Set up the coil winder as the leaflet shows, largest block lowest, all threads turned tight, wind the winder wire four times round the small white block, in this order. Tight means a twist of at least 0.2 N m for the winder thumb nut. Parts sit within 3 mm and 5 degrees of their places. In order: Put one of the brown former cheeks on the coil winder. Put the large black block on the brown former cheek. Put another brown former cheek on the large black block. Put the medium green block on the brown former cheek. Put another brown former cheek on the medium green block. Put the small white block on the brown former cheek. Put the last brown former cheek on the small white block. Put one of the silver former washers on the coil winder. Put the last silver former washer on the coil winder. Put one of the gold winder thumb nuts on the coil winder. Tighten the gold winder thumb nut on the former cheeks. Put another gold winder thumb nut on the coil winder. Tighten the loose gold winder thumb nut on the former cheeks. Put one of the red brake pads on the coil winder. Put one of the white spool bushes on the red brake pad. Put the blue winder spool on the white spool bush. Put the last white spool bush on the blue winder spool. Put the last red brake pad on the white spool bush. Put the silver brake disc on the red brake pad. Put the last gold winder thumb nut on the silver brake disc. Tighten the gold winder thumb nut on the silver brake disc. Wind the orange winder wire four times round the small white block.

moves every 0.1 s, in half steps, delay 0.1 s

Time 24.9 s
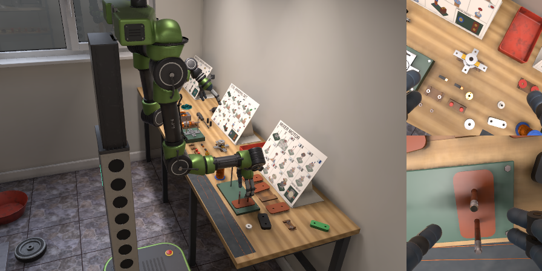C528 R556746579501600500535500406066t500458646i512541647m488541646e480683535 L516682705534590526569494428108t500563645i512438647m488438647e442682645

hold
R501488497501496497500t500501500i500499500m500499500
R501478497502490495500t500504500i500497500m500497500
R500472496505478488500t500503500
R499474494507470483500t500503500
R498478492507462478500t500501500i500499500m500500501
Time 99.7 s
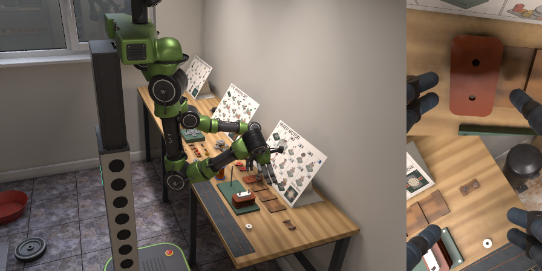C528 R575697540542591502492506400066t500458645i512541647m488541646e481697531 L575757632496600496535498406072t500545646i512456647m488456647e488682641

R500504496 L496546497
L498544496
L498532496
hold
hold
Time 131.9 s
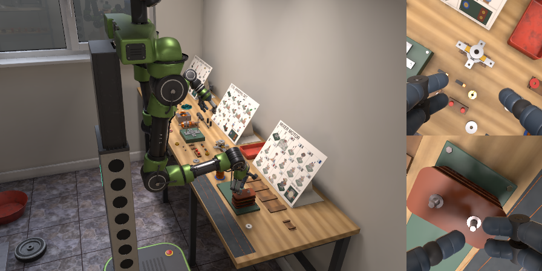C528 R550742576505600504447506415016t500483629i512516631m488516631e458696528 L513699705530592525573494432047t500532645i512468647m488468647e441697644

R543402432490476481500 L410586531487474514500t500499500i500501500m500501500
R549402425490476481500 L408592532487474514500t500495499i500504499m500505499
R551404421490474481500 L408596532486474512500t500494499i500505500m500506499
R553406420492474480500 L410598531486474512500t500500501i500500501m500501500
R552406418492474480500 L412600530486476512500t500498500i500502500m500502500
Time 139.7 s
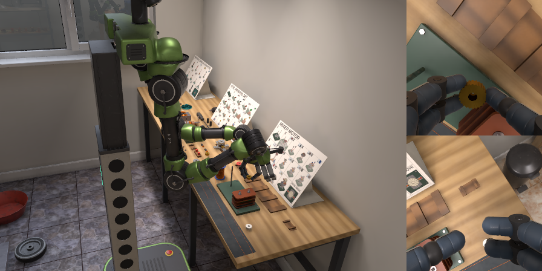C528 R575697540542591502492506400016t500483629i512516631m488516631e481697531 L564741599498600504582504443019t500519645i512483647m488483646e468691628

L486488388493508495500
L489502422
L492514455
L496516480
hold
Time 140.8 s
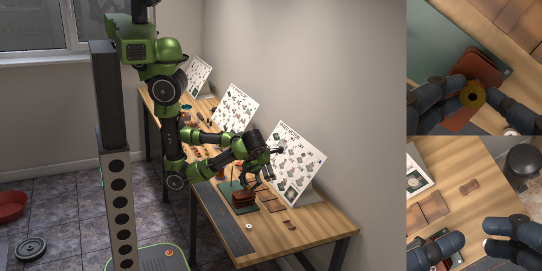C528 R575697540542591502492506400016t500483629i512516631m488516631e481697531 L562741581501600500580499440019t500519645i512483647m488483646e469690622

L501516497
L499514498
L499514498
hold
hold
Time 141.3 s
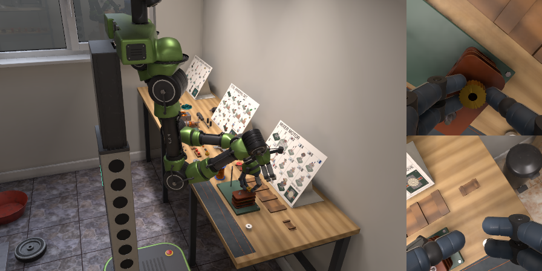C528 R575697540542591502492506400016t500483629i512516631m488516631e481697531 L562744581501600500580499440019t500519645i512483647m488483646e469690622

hold
L498502496501542502500t500494498i500505498m500505498
L497502495501586502500t500498499i500502499m500502499
L497502495501620502500t500499500i500501500m500500501
L499500494498634501500m500500501
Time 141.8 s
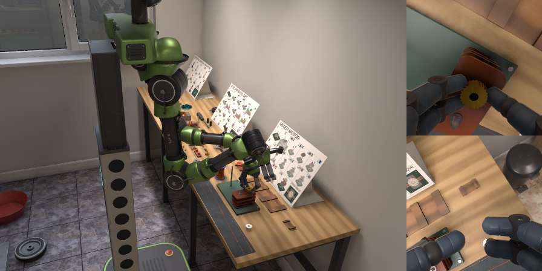C528 R575697540542591502492506400016t500483629i512516631m488516631e481697531 L561744581500600501562501422020t500520645i512484646m488484646e470690623

L499500494498636501500t500497499
L500500496497638499500t500494498i500505499m500503499
L500500496497638499500t500495498i500505498m500502499
L500500496498638501500t500497499i500504498
L500500496498636501500m500501499
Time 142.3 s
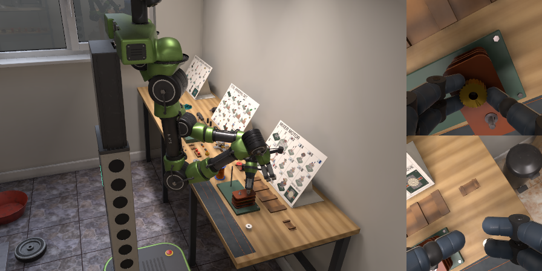C528 R575697540542591502492506400016t500483629i512516631m488516631e481697531 L561744581501600501472501404020t500519645i512482647m488484646e483683621

L500500496499630503500t500498499i500504499
L499500494499592503500t500499500i500502500m500501500
L499500494501542502500t500501500i500500501m500499500
L500500496500474500500t500503500i500498500m500498500
L502502495502418499500t500504500m500498500
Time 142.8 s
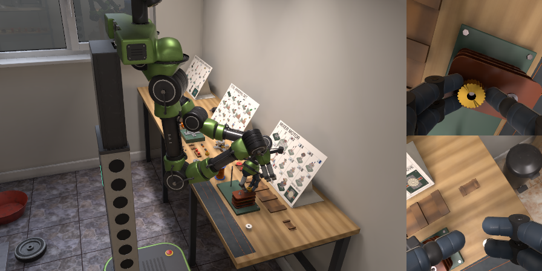C528 R575698540542591502492506400016t500483629i512516631m488516631e481697531 L561744581500600499419500441022t500520645i512480648m488481647e496673616

L503502496502382499500t500502500i500499499
L501502497500366500500
L501502497500362500500
L501502497499362498500i500499500m500499500
L503502496499362498500
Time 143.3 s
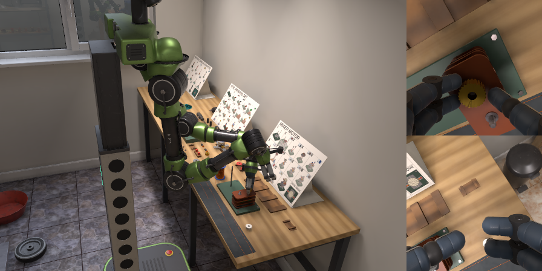C528 R575697540542591502492506400016t500483629i512516631m488516631e481697531 L561744580500600501487501401026t500522645i512479647m488480647e484682621

L501502497499362498500
L501500497499362498500
L501500497498370496500t500497501i500504500m500504500
L503500496498406496500t500498499i500503499m500503499
L503502496500456496500t500490497i500508498m500509498
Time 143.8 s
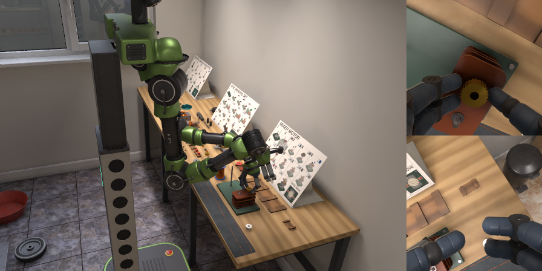C528 R575697540542591502492506400016t500483629i512516631m488516631e481697531 L561744581499600500572501431025t500521646i512480647m488480647e471689622

L501502497501526497500t500484493i500512495m500512495
L498502496502582499500t500487495i500511496m500510496
L498502496500618500500t500489496i500509497m500508497
L498502496500634500500t500488496m500508498
L498502496498640501500i500510498
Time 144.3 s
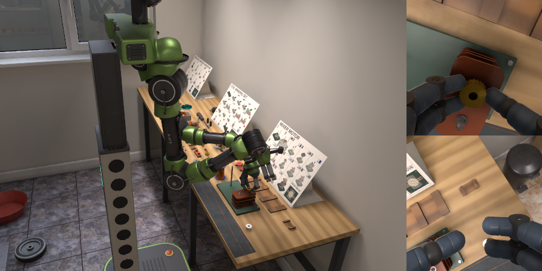C528 R575697540542591502492506400016t500483629i512516631m488516631e481697531 L561744580500600501549501413018t500519644i512483645m488484645e472689623

L498502496498640501500i500510497
L498502496498640501500
L498502496498640501500t500489496i500509497
L498502496498640501500i500508497m500507497
L498502496499632503500t500493498i500506498m500506498
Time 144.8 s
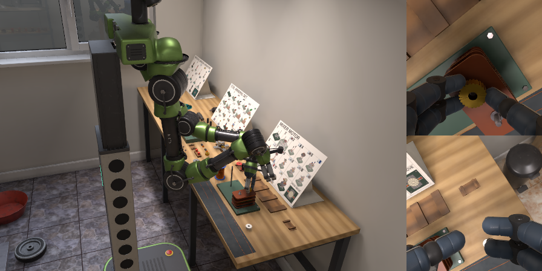C528 R575697540542591502492506400016t500483629i512516631m488516631e481697531 L561744581501600501455501410018t500518644i512483646m488484646e486681620

L498500496499594503500t500497499i500502499m500502499
L498500496499544503500t500501500i500499500m500499500
L500502496499476503500t500502500i500498500m500498500
L502502495501420502500
L500502496500382500500
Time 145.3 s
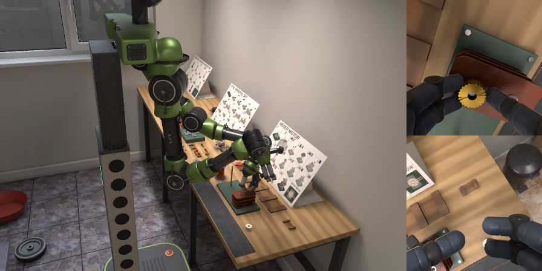C528 R575698540542591502492506400016t500483629i512516631m488516631e481697531 L561744581501600500424500435022t500520644i512481646m488481646e495674616

L500502496500366500500
L501502497497362499500
L501502497497362499500t500499500
L501502497499362498500
L501502497499362498500
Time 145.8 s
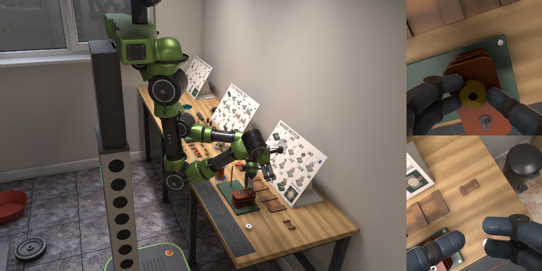C528 R575697540542591502492506400016t500483629i512516631m488516631e481697531 L561744580500600501506501400023t500520644i512480646m488481646e481684622

L501500497499362498500
L503500496499370498500t500502501i500502501m500502501
L503500496498408496500t500497499i500503499m500503499
L502502495499458498500t500488496i500509497m500508497
L500502496499526498500t500483494i500512496m500512496
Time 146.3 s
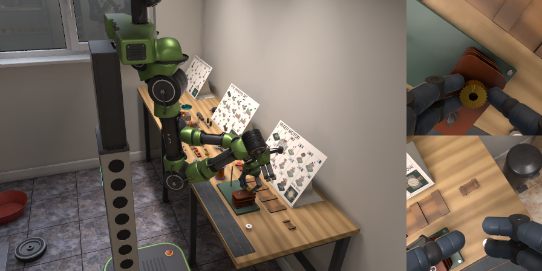C528 R575697540542591502492506400016t500483629i512516631m488516631e481697531 L562744581500600500579500439022t500521645i512482646m488482646e470690622

L498502496500580500500t500488496i500509497m500509497
L498502496500618500500i500510497m500509497
L498502496500634500500t500488496m500509497
L497502495499640498500
L498502496497640499500
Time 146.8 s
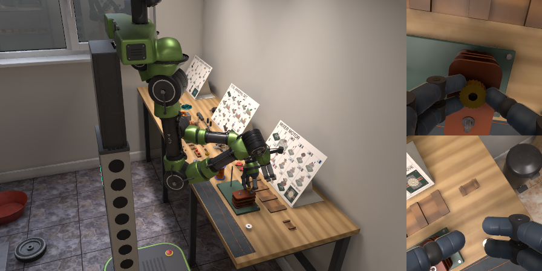C528 R575697540542591502492506400016t500483629i512516631m488516631e481697531 L561744580500600501531501405018t500518644i512483646m488484645e474688623

L498502496498640501500t500489496i500509497
L498502496499640503500m500508497
L498502496499640503500
L498500496499632503500t500490497m500507498
L498500496497596504500i500508497
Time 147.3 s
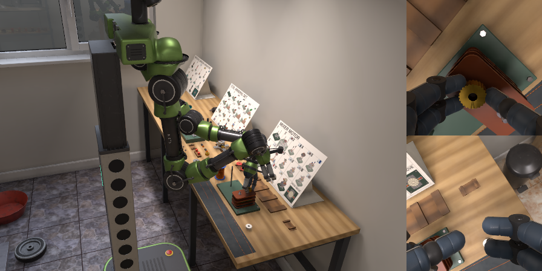C528 R575697540542591502492506400016t500483629i512516631m488516631e481697531 L561744581502600501439501421018t500518644i512483646m488484645e489679619

L498500496499554503500
L498500496499522503500
Lt500491497
hold
Lt500492497
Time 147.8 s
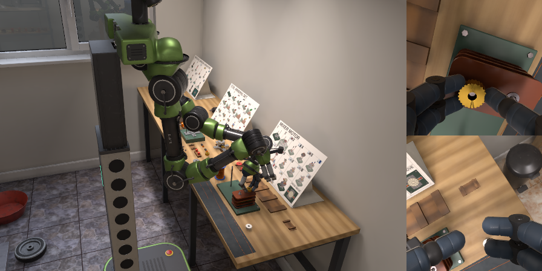C528 R575697540542591502492506400016t500483629i512516631m488516631e481697531 L561744581500600499417500445018t500518644i512482646m488483646e496672616

Lt500496499i500504499m500504499
L500502496500496500500t500499500i500501500m500501500
L500502496502472499500t500502500i500499500m500499500
L500504496502432499500i500498500m500498500
L502504495500396500500
L501504497500372500500
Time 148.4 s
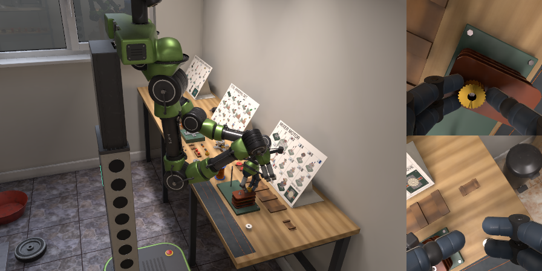C528 R575697540542591502492506400016t500483629i512516631m488516631e481697531 L561744580501600500429501429023t500520644i512481646m488480646e494674616

L501502497498364501500
L501500497497362499500
L501500497497362499500
L501502497499362498500
L501502497499362498500
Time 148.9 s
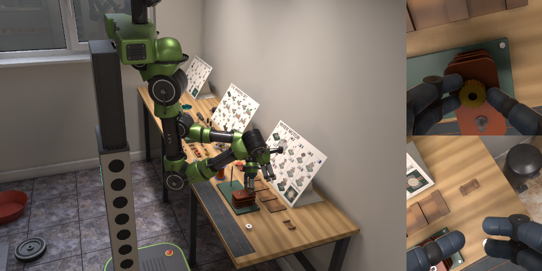C528 R575697540542591502492506400016t500483629i512516631m488516631e481697531 L561744580500600501516501401024t500520644i512480646m488480646e479685622

L501502497499362498500t500499500
L501500497499386498500t500500501i500501500m500501500
Lt500493498i500507498m500507498
L500502496499492498500t500485494i500513496m500513496
L500502496502556499500t500481491i500515494m500515494
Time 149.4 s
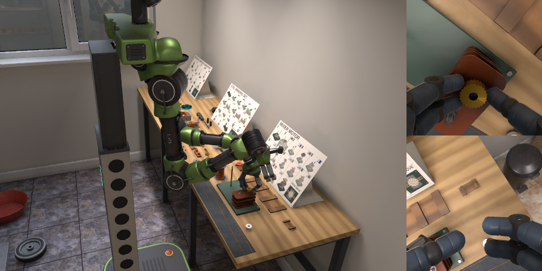C528 R575697540542591502492506400016t500483629i512516631m488516631e481697531 L562744581499600500580500440020t500519645i512482646m488483646e469690622

L498502496502602499500t500488495i500509497m500509497
L498502496500628500500t500487496i500510497m500509497
L498502496497636499500
L498502496497640499500t500486495
L498502496498640501500
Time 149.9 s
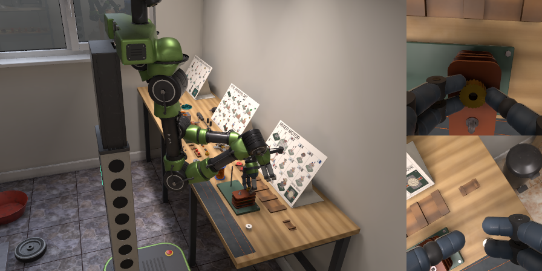C528 R575697540542591502492506400016t500483629i512516631m488516631e481697531 L561744581500600501522501402018t500518644i512483646m488484645e475687622

L498502496498642501500t500488496i500509497m500508498
L498502496499642503500t500489496
L498502496499640503500
L498502496497616504500t500494499i500504499m500504499
Lt500499500i500501500m500500499
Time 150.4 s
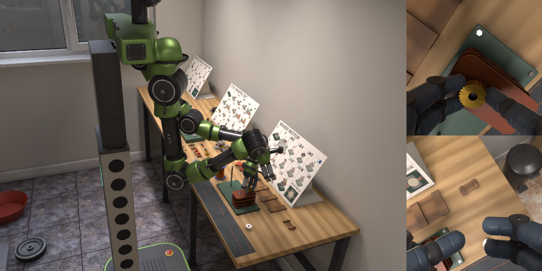C528 R575697540542591502492506400016t500483629i512516631m488516631e481697531 L561744581502600501432502427018t500518644i512483646m488484646e491677618

L498502496499510503500t500501500i500499500m500499500
L500502496501446502500t500502500i500499500m500499500
L500502496501400502500
L500502496500374500500
L500502496498364501500
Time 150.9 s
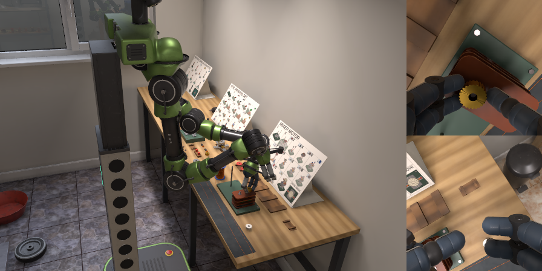C528 R575697540542591502492506400016t500483629i512516631m488516631e481697531 L561744581500600501442501418023t500521645i512481646m488481646e492676618

L500502496497362499500
L501502497497362499500m500501499
L501502497499362498500t500499499
L501502497499362498500
L501500497501362497500
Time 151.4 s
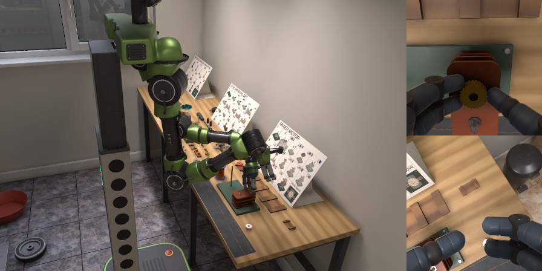C528 R575697540542591502492506400016t500483629i512516631m488516631e481697531 L561744581499600501534501406022t500521644i512481646m488482645e477687622

L502500495499386498500t500499500i500502499
L502500495t500490497i500508497m500507498
L500502496499492498500t500482493i500514495m500513496
L500502496501556497500t500480492i500516495m500515495
L498502496502602499500m500515495
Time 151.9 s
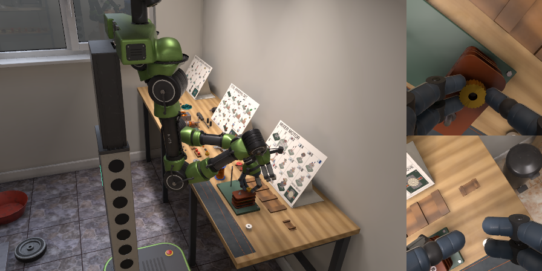C528 R575697540542591502492506400016t500483629i512516631m488516631e481697531 L562744581499600500578500437018t500518644i512483645m488484645e469690622

L498502496500626500500t500485494i500512496m500512496
L498502496498636501500t500490497i500508498m500508498
L498502496497638499500t500489496i500509497
L498502496497640499500t500487496m500509497
L498502496498640501500t500486495i500512496m500511496
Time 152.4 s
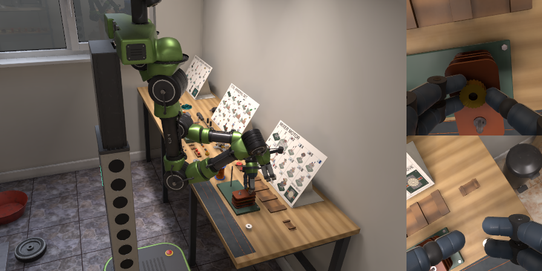C528 R575697540542591502492506400016t500483629i512516631m488516631e481697531 L561744581501600501502501400018t500519644i512484646m488484645e478686622

L498502496499640503500i500511496
L498502496499638503500t500488496m500510497
L498502496499614503500t500494498i500505498m500505498
Lt500501500i500501500m500501500
L498502496499508503500t500502500i500499500m500499500
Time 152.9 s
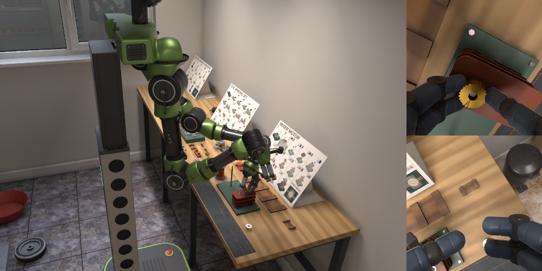C528 R575697540542591502492506400016t500483629i512516631m488516631e481697531 L561744581501600500422501438019t500519644i512483646m488483646e494674617

L500502496500444500500i500499500m500499500
L500504496500398500500
L500504496500372500500
L500502496500362500500
L503500496499358498500
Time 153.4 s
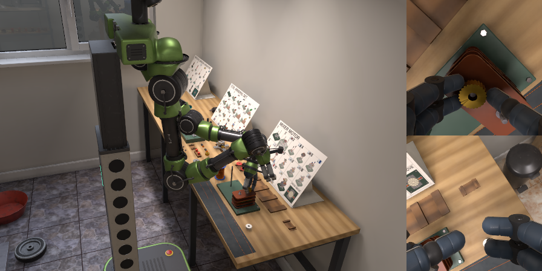C528 R575697540542591502492506400016t500483629i512516631m488516631e481697531 L561745581500600501457501409022t500521644i512481646m488481646e489679619

L503500496499358498500
L503500496498358496500
L503500496498360496500
L503500496498360496500
L503500496498386496500t500499500i500502499m500501500
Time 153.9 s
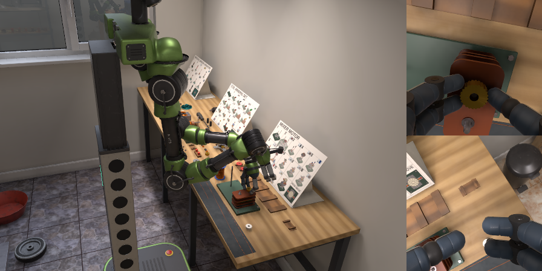C528 R575697540542591502492506400016t500483629i512516631m488516631e481697531 L561745581499600501551502414023t500521644i512481646m488482646e474688622

L502500495498430496500t500490497i500509497m500508498
L500500496498492496500t500482493i500515495m500514495
L500500496499556498500t500480491i500515494m500515494
L498500496500602500500t500482493i500515495
L500500496500626500500t500483493i500514495m500512496
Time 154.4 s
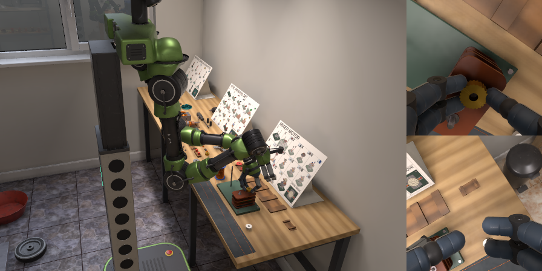C528 R575697540542591502492506400016t500483629i512516631m488516631e481697531 L562745581500600500569501428017t500519643i512484645m488485645e470690622

L498500496499636498500t500484494
L498500496497640499500t500485495i500513496m500511497
L498500496497640499500i500512496m500510497
L497500495498640501500t500486495
L498502496499640503500t500487495i500511496m500509496
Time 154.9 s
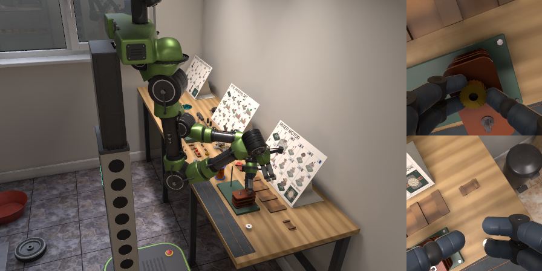C528 R575697540542591502492506400016t500483629i512516631m488516631e481697531 L561745581501600501483501402018t500519644i512484646m488485646e481684622

L498502496499640503500t500488496i500510496m500508497
L498500496499616503500t500489496
L497500495499574503500i500509497
Lt500490497
Li500510497
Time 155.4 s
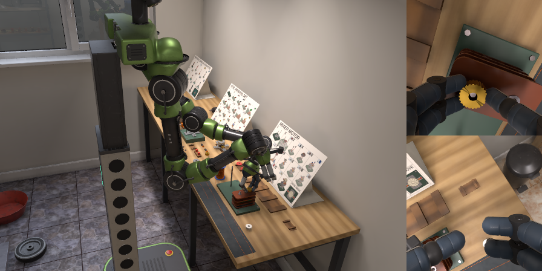C528 R575698540542591502492506400016t500483629i512516631m488516631e481697531 L561745581501600500418500443018t500518644i512483646m488484646e495673616

hold
hold
L500502496t500492497m500508497
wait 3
L500502496500498500500t500493498i500509497m500507498
L500502496500488500500t500497499i500504499m500503499
L500502496500452500500t500501500i500499500m500499500
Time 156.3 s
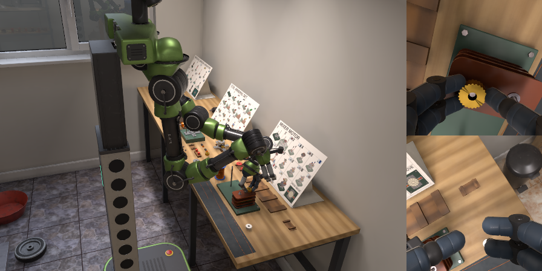C528 R575697540542591502492506400016t500483629i512516631m488516631e481697531 L561745581500600500416500445018t500518644i512483646m488483646e497672615

L500502496500412500500t500502500i500498500m500498500
L502502495500380500500
L500502496499366498500
L503502496499360498500
L501502497499360498500
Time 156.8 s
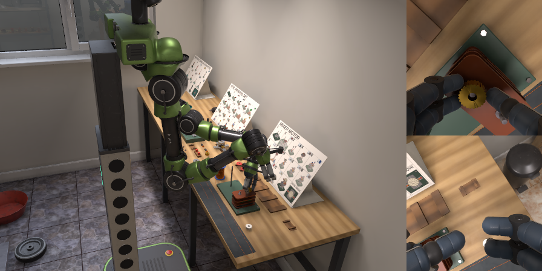C528 R575697540542591502492506400016t500483629i512516631m488516631e481697531 L561745580500600501458501409023t500521644i512481646m488481646e488680620

L503500496499360498500
L503500496499360498500
L503500496498360496500
L500502496498368496500t500502501i500502500m500502500
L500500496498408496500t500497499i500504499m500503499
